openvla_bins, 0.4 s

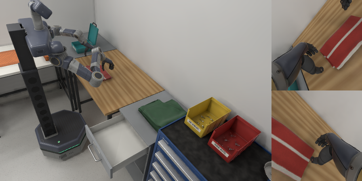R -270 -204 1715, -12 79 61, 75 -33 58, 55, tips 15 12 124, 21 82 126, 4 82 125, -13 82 122, -28 85 109. L -462 -353 1846, -20 78 59, -92 6 -39, 61, tips 15 -9 125, 21 -85 125, 4 -85 125, -13 -85 122, -26 -82 111. Base. Camera 1857, 8 -77 -63

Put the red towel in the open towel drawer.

140 113 125 125 135 137 151 128 128 128 128 128 128 128 129 128 128 128 128 128 129 128 181 121 139 132 121 109 140 128 128 128 128 128 128 128 129 128 128 129 128 128 129 128 128 128 128
